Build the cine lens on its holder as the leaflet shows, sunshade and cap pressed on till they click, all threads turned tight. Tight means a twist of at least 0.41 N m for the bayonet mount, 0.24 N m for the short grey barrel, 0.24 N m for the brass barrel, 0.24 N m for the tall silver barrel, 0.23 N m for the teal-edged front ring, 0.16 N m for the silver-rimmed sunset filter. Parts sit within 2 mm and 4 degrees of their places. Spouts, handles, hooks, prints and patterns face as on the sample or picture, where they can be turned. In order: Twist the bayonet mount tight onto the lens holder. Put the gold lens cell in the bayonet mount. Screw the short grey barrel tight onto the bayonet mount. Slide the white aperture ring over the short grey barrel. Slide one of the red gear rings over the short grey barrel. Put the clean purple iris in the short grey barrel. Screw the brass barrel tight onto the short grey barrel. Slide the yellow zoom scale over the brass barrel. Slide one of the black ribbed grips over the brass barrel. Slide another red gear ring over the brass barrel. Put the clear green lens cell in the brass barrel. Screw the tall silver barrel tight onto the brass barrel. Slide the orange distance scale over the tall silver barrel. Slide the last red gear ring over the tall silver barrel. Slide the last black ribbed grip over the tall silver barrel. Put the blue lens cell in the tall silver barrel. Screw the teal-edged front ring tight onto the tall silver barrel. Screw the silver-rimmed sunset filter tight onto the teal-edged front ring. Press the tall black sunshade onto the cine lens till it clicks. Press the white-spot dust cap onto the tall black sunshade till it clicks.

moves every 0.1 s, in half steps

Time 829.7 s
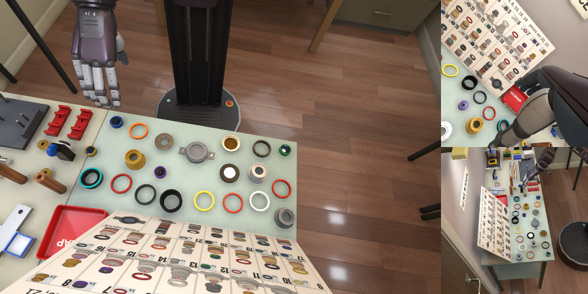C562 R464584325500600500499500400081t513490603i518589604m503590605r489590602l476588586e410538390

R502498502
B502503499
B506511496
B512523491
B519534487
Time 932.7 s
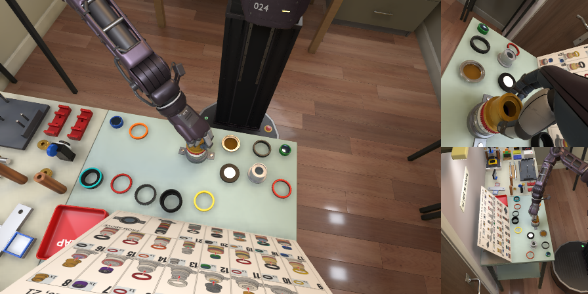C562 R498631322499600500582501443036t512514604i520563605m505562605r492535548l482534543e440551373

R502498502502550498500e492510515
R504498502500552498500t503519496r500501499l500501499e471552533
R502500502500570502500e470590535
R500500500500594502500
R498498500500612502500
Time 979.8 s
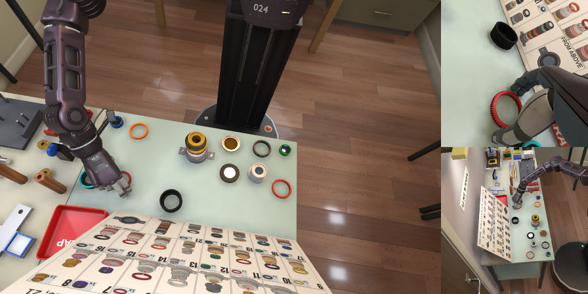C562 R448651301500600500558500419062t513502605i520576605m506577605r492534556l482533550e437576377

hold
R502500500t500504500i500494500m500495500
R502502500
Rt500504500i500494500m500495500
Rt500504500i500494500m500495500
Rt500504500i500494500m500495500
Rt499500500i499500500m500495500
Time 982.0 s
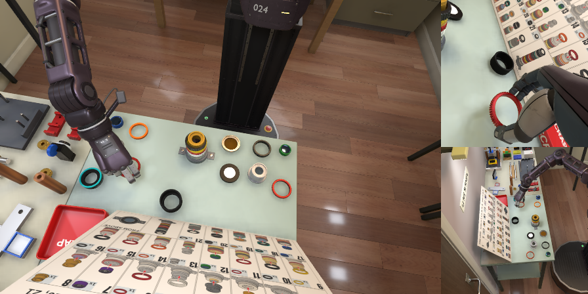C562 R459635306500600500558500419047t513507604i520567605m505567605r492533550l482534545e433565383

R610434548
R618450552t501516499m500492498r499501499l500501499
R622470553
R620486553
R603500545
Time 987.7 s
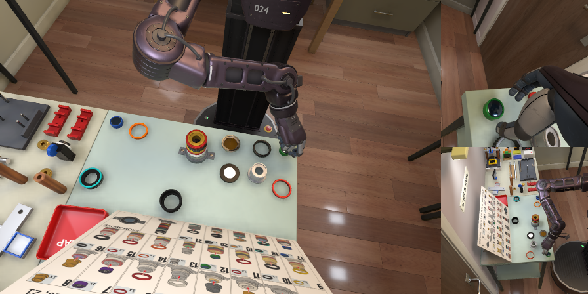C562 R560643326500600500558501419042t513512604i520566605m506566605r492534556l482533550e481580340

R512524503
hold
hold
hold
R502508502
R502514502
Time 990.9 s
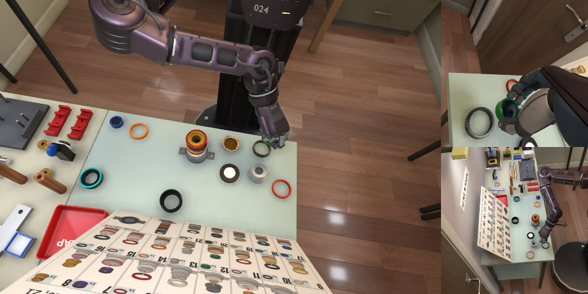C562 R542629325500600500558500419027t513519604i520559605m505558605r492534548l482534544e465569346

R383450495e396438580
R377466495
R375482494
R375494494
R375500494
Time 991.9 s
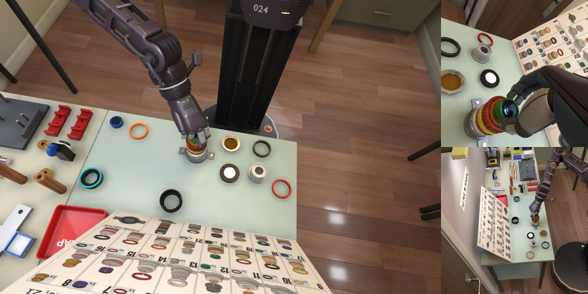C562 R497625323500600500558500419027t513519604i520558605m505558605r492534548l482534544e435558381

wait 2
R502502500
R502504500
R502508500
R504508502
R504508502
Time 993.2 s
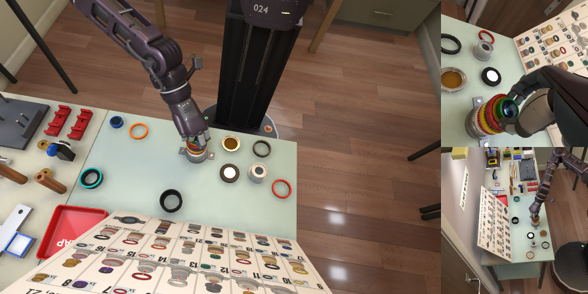C562 R498628322500600500558500419027t513519604i520559605m505558605r492534548l482534544e435560380

R502498502t500512497i499495499m500495498r500501499l500501499
R502496502t500504500i500498500m500498500r500501500l500500499
R502494502t500499500i500501500m500501500r500499500l500500501
R502492500t500497500i500503500m500503500r500499500l500499501
R502486500t500495500i500505500m500505500
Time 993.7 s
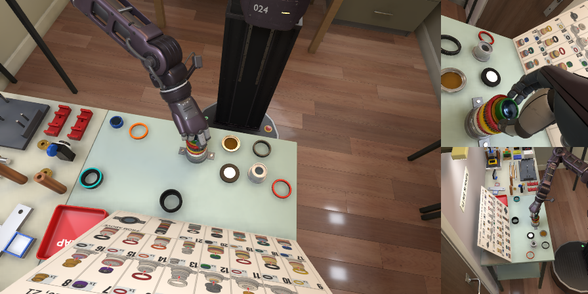C562 R498627323500600500558500419032t512516605i520561605m505561605r492534548l482534544e435559380

R504478500t500489500i500512500m500512500r500500503l500500501
R516476496t500491500i500509500m500510500r500499503l500500501
R531480491t500495500r500500506l501499504
R560488481
R583496471l500500503
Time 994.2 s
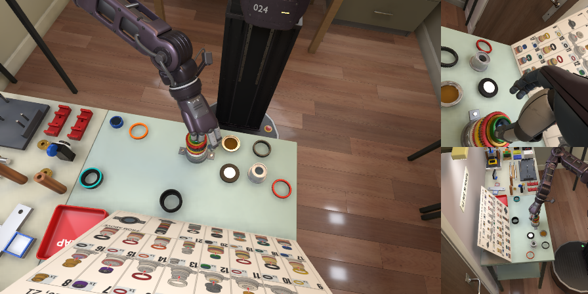C562 R505622320500600500558500419051t512507605i520571605m505571606r492534554l482533548e437557376

R601506465r500500502l500500502e560502407
R607516462e572512404
R607530464l500499502e577526409
R601546467e580542419
R591560470
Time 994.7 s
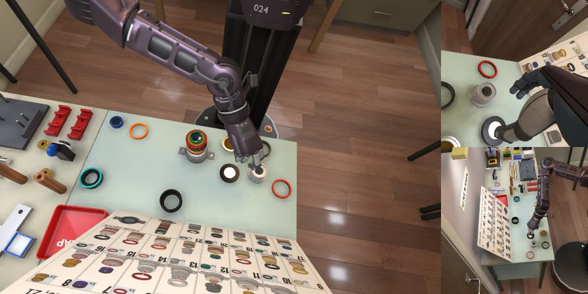C562 R529629311500600501558501419051t512508605i520571605m505571606r492534555l482532550e454561354

R580566475
R556560482
R535548490
R516528496
hold
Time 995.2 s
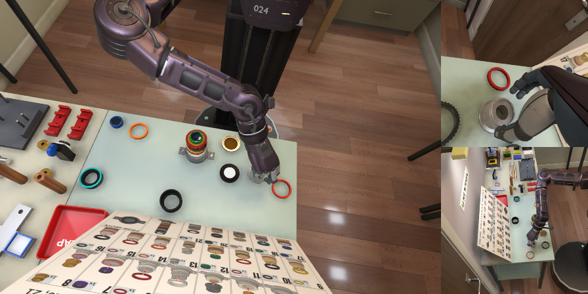C562 R540641308500600500558500419051t512508605i520571605m505571606r492534555l482532550e466572346

hold
hold
R502510502
R502522502
R502524502e506514499
R502520502e504508500
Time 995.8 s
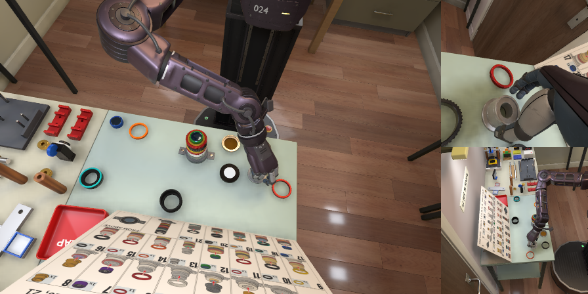C562 R540644308500600500558500419051t512508605i520571605m505571606r492534555l482532550e466575346

hold
hold
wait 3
R502500500t500504500i500495500m500495500
R502502500
Rt500504500i500495500m500495500
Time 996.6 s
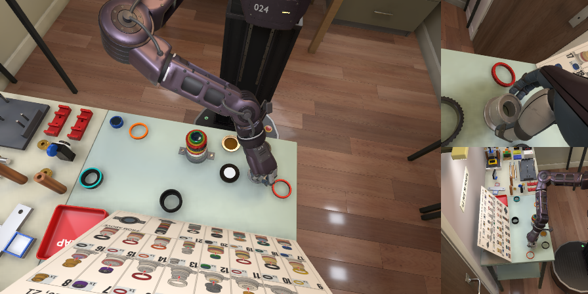C562 R540645308500600500558500419045t512510605i520567605m505568606r492534555l482532550e467575346

Rt500504500i500495500m500495500
Rt500504500i500495500m500495500
Rt500504500i500495500m500494500
Rt500499500i500501500m500494500
Rt501507499i500497499m500497499l500500499
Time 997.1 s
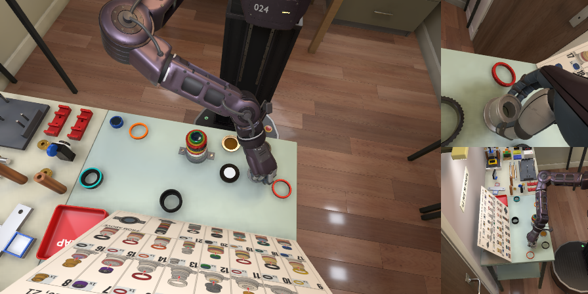C562 R540646308500600500558500419039t512511605i520563606m505562606r492534555l482532550e467575346

Rt501515498i499494499m500496498r499500498l501500498
hold
Rm500495498r500500497l501500498
R502496502i499492499m500493498l501500498
R502488502r500500498
R502474502500490500500r500500498l500500498
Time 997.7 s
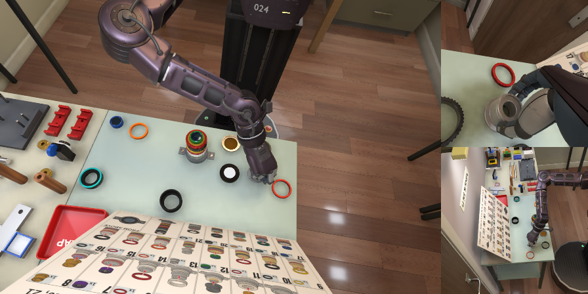C562 R540644308500600500558500419036t512514605i520563605m505562605r492533552l483532547e466575346

R502462502500474500500
R498452502500456500500t501514497r500500498l500500498
R494448505500444500500t501516497i499491498m500492498r500500498
R489444505500438500500t501519496i499490498m500491498l500501498
R483448506500442500500r500501498e495434509
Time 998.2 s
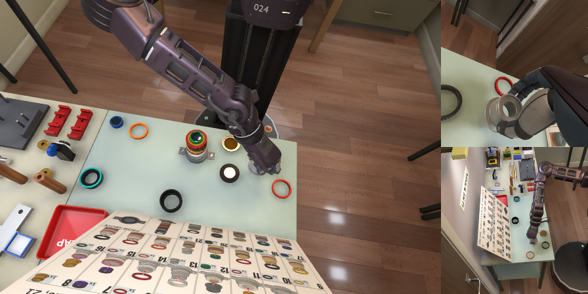C562 R538633308500600500586500448036t512514605i520562605m505562605r492533549l482533544e466558345

R477450507498446500500m500491497e468492522
R471454513500444500500l500501499e456534525
R460454518500432500500
R452454521500422500500
R444456524500416500500r499501499l500501500
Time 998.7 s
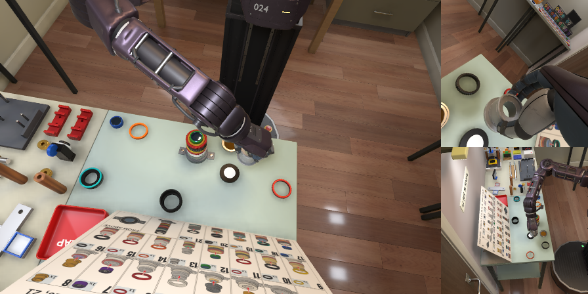C562 R530623311500600499600500492036t512514605i520562605m505562605r492534548l482534543e457562351

R440462525502416500500
R436474525502416500500
R433484527500414500500
R429494528500414502500
R429500528500414502500
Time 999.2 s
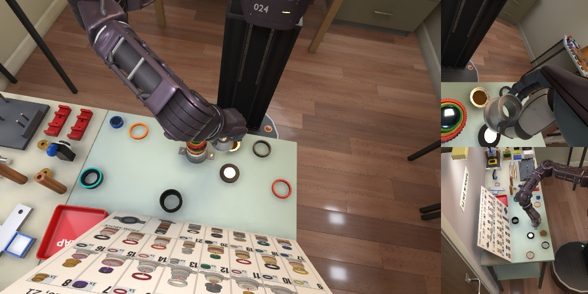C562 R512617318501600500577499564036t512514605i520562605m505562605r491535547l482535543e456565352

R433502527500416502500e548368481
R430500526498420504500e568352480
R440502521498436504500e565392487
R453508515500452504500e547444489
R473508509500472502500e525476493
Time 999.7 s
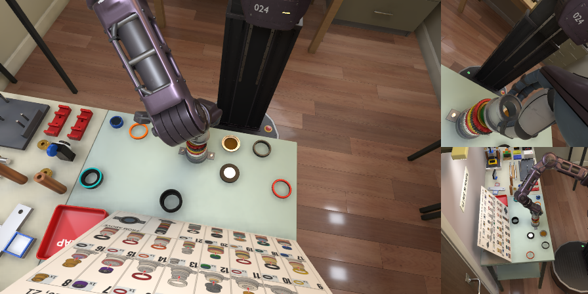C562 R498618322501600500533499594036t512514605i520562605m505562605r491535547l482535543e467540349

Re512490497
R498500502
hold
R502500502500500502500
hold
R504504504
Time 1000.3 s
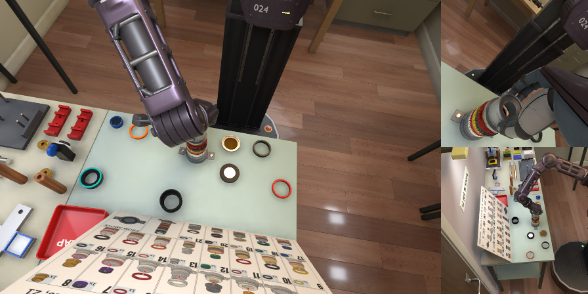C562 R497619323501600500530500595036t512514605i520562605m505562605r491535547l482535543e469539348

R504508504e492514499
R502512504e488518499
R502512504e490518499
R502512502
R502510502
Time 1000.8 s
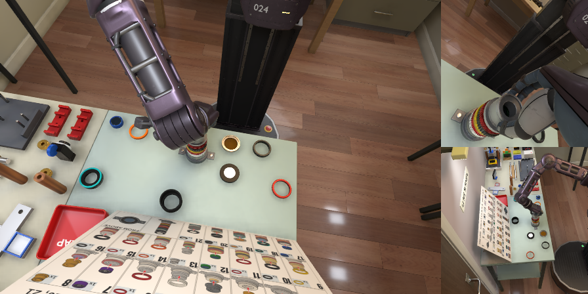C562 R498622323501600500530500595036t512514605i520562605m505562605r491535547l482535543e467543348

hold
hold
R502502502500526500500e473516511
R502502502500554500500e445532526
R502502502500584500500e417548547
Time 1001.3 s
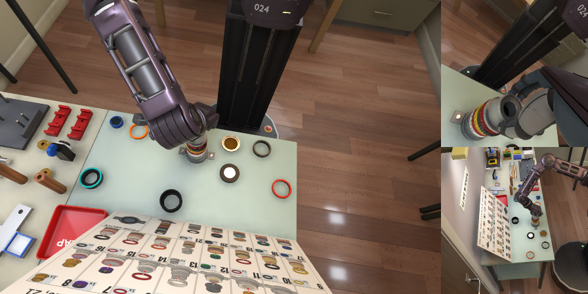C562 R498622323500600500545500589035t512514605i520562605m505562605r491535547l482535543e463545350

R502502502500604500500e408548564
R502502500500616500500e406556577
R502502500500618500500e417542584
R502500498500620500500t504519496m500492498r500501500
R502500500500618500500e444508578
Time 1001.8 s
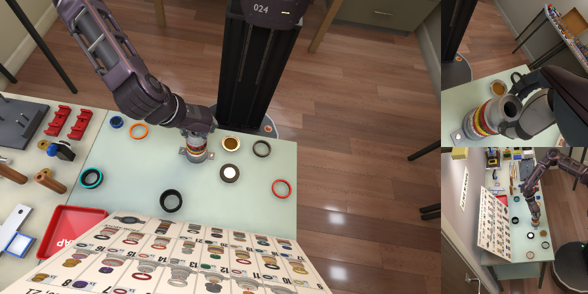C562 R498622323499600500598501520035t511514604i520562605m505562605r491535547l482535543e443555367

R502502498500612500500
R500502498498604500500
R502502500498594498500e497442528
R502500502500578498500e504450516
R502502502500568498500e498482514
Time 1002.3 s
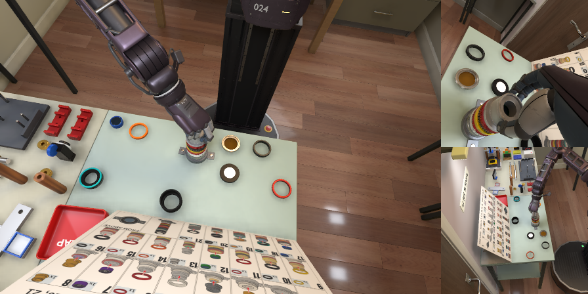C562 R498622322499600500581501442035t513514604i520562605m505562605r491536547l482535543e439547377

R504502502500564500500e484530518
R502502502500578500500e478566519
R500502500500594500500
R500500498498608500500
R502500500498614500500
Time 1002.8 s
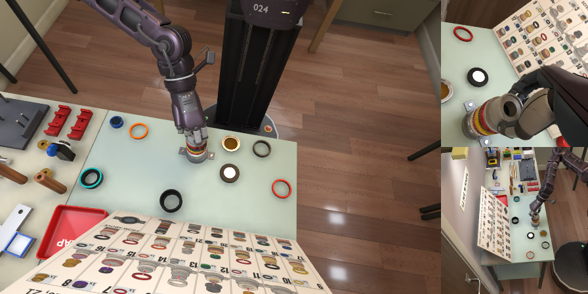C562 R497622322500600501527501404035t512514604i520562605m505562605r491536547l482535543e436557378

R502502500500618500500e547498418
R504502502500618500500e581442395
R502502502502618502500e624386384
R500500500500618504500e644376398
R498500502500618504500e648396421
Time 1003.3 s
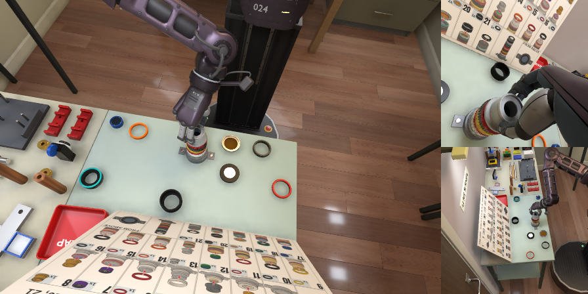C562 R497622322501600500436501423035t511514604i520562605m505562605r491536547l482535543e457542355

R498500502500620504500e641420444
R498500502502606502500e623438464
R500500502502590502500e596458477
R500500502500560500500
hold
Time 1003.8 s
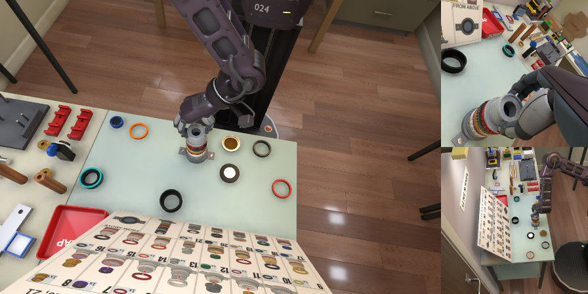C562 R497622323500600500400500492035t512514604i520562605m505562605r491536547l482535543e482529347

hold
hold
Rt504517497
R502500500502498502500t502508499i499496499m500497499
Rt500499500i500501500m500501500
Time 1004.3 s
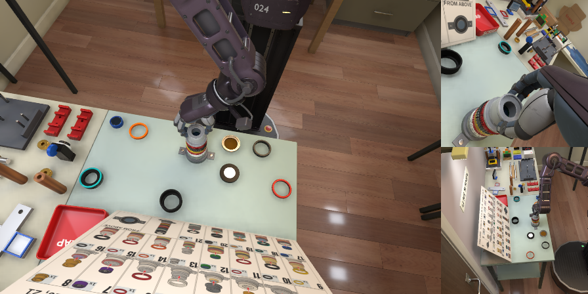C562 R497622323500600500400500495036t512513604i520562605m505562605r491536547l482535543e483529347

R502500500500494500500t499498500i500503500m500503500
R502500500500474500500t500496500i500505500m500505500e499490506
R500500500500446500500t500495500i500507500m500507500r500499502l500500501
R502500502500418500500i500505500r500498505l500500503
R502500502500398500500t500499500r500500504l500499503e435502527
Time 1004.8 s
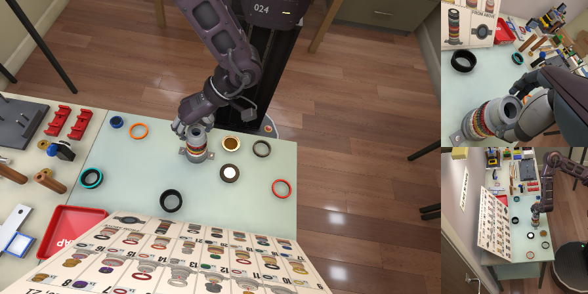C562 R497623322500600500407500464049t512508604i520569605m505569605r491534549l481535544e481527349

R502498502500386500500t501501500m501501500r500500503l501498505e398522539
R504500500500384498500r500500502l501498503e365550555
R504500500500384498500l501499502e351570575
R504500500500384498500t500501500r500500502l500500502e355584594
R502498502498384500500e375584604
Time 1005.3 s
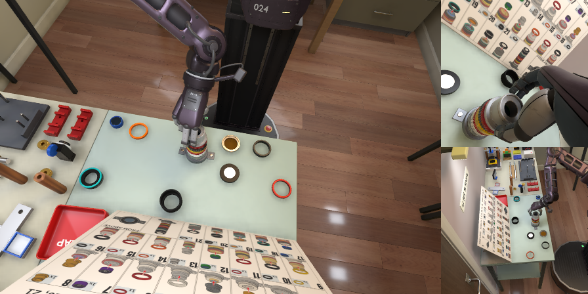C562 R498623322500600502476502403049t513508604i520570605m506570605r491534553l482533549e451539363

R502498500498384500500r500500502e404572599
R502500500498386500500
R504500502500390498500e488478534
R504496498500408498500e509458507
R502496496498432498500e510474497
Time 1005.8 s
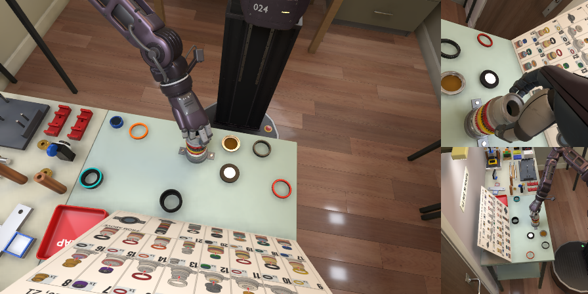C562 R498623323499600501562501422048t513509604i520570605m506570605r491534555l482533550e440542376

R500498496498448498500e498508500
R500500498498450500500e483542508
R502500502500440500500e475576509
R504500504500418500500e482588498
R502498504502400500500
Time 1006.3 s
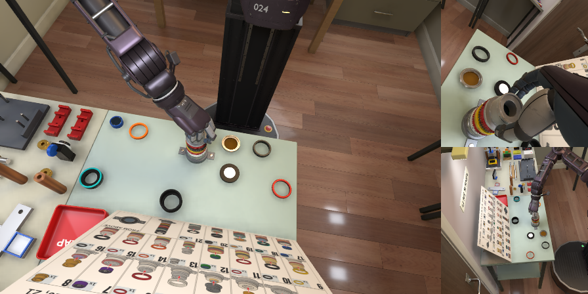C562 R498623322499600500592501461048t513509604i520570605m506570605r491534555l482533550e438553376

R504498502500388498500
R506498501500384498500
R504500504500384498500e550512426
R502500504500384500500e562488423
R502500504500384502500e574462424
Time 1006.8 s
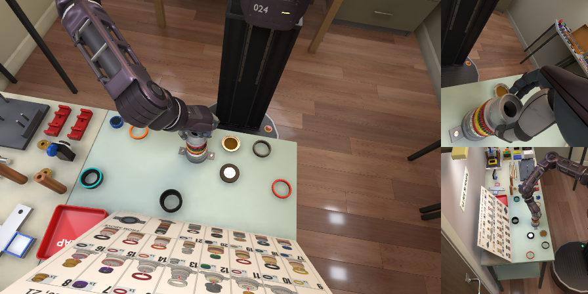C562 R498623323501600500585499552048t513509604i520570605m506570605r491534555l482533550e447559361

R502500504500388502500e592432424
R500498502500404502500e600412437
R498496500498428500500e588422454
R498496500498460500500
R498498502
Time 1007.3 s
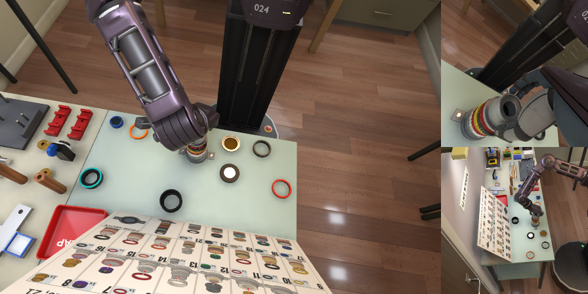C562 R498622323501600500531500595048t513509604i520570605m506570605r491534555l482533550e466544348

hold
hold
hold
hold
hold
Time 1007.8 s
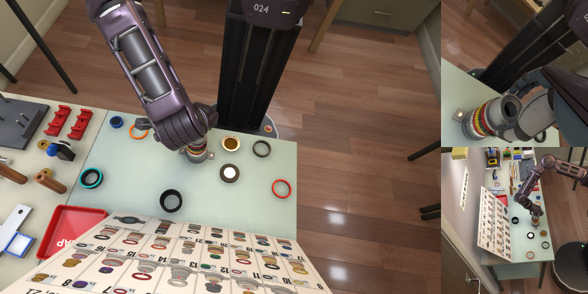C562 R498622323500600500530500595048t513509604i520570605m506570605r491534555l482533550e466544348

R504500504
hold
R504498502
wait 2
Rt500502500i500498500m500498500
R504500502500502500500t500505500i500495500m500495500
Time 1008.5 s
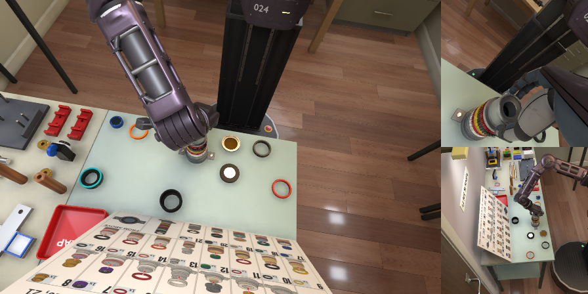C562 R498622323500600500531500595048t513509604i520569605m506570605r491534555l482533550e466544348

Rt500505500
Rt500505500i500495500m500495500
R502498502t500499500i500495500m500495500
Ri500495500m500495500
Ri500501500m500495500
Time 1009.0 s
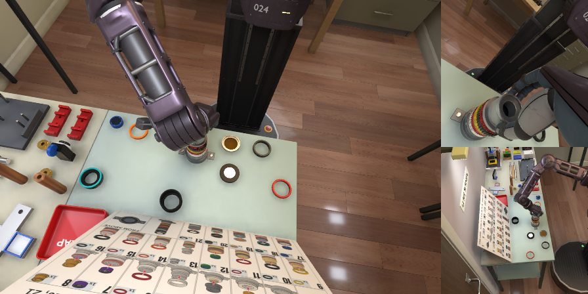C562 R498622323501600500531500595039t513511605i520563605m506562605r491534555l482533550e466544348

R502500500500504502500t500505500i500499500m500499500
R502500500500526502500t500513498i499496499m500497498r500500499l501500498e479510510
R502500500500554500500t501515498i499493499m500495498r500500498e451522527
R502500502500584500500e423538547
R502498502500604500500t501513498i499492499m499493498r500500498l500500498e408548564
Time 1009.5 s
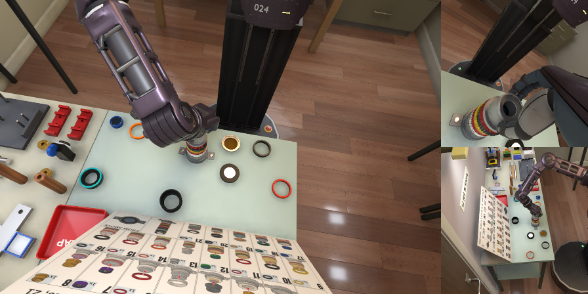C562 R498623323500600500559500581036t512513604i520563605m506562605r492534554l482533548e459548352

R502498502500612500500t502514498m499492498r500500498e406554579
R502498500500616500500t502516497i499491498r500500498l500500498e415544586
R500498500500618500500t503518497i499490498m500491498r500500498l501500498
R500498500498616500500t503519496r500500498
R500498500498608500500r500500498l500501498e461484567
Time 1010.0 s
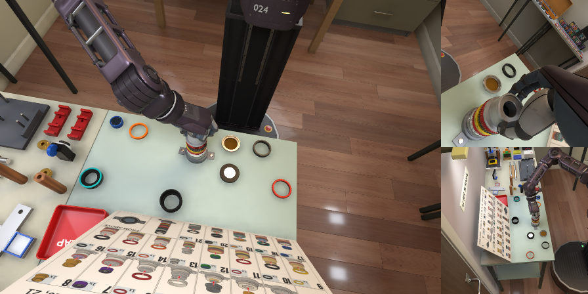C562 R498623322499600500600501499036t512514604i520562605m505561605r492534551l483533546e441555371

R500500500498600500500m500491497r500500498l500500498
R500500502500590500500
R502498502500578500500r500501498l500501499e498460518
R502498504500570500500e494492517
R502500504500568500500e486534518
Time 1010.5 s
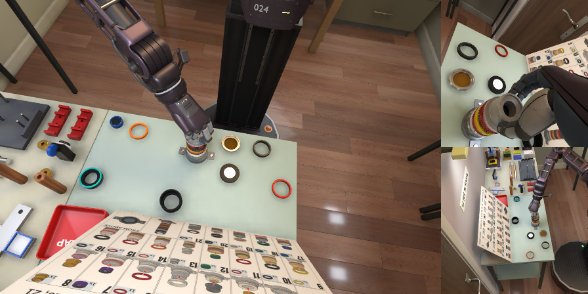C562 R498623322500600500574501433035t512514604i520562605m505561605r492535548l482534543e437549378

R502500504500582500500e482564516
R500500502500600500500
R500498502500612502500t505518497m500490497r500501499l500501499
R502498502500618502500e533512434
R504498502500618502500e558476407
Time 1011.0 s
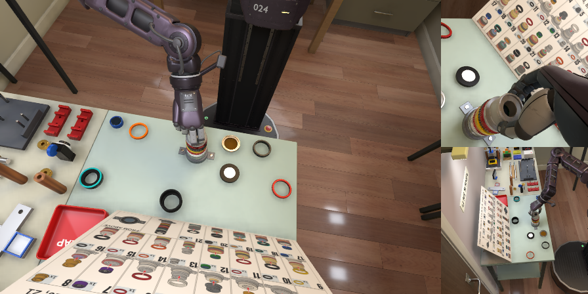C562 R497623322501600501502501400035t512514604i520563605m505562605r492536547l482535543e438559374

R506500503500616502500e591420390
R504500504500618502500e630378385
R502498504500618504500e650376401
R500496504501618506500t506517497i498489498e641408428
R500498504503616506500e629432450
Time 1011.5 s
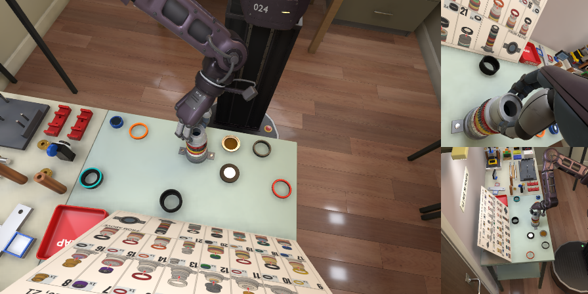C562 R497623323501600500419501441035t512514604i520563605m505562605r492536547l482536542e465537351

R502498504502602504500e613444468
R504496502500584502500e586462479
R504496502500552502500
R502498500500524502500
Rt501517496
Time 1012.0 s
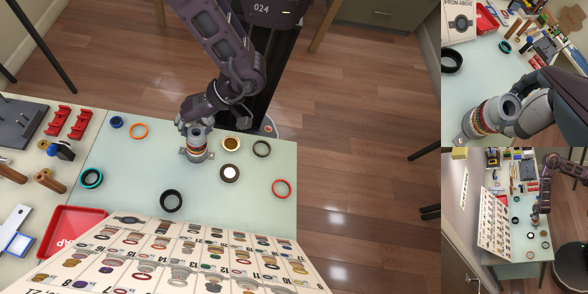C562 R497623323500600500400500495036t514514605i520563606m505561605r492536547l482536542e482530347

hold
hold
R504498502500498500500t501510499i499494499m500495499
R504498502500496500500t500501500i500499500m500499500
Rt500498500i500502500m500502500
